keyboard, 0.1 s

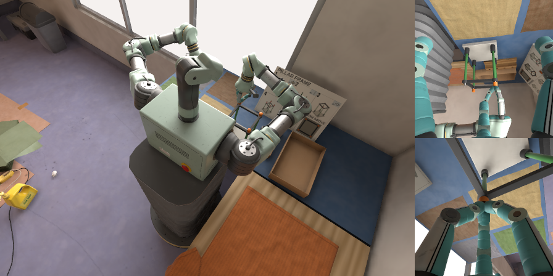R 238 840 776, 0 100 1, -100 0 1, 0, tips 0 -6 147, 7 4 147, -7 4 147. L 39 824 914, 38 84 -39, 33 27 91, 142, tips 0 82 147, 71 -41 147, -71 -41 147. Base. Camera 1875, 6 85 53, 100 -7 0

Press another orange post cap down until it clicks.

R> d1 f2
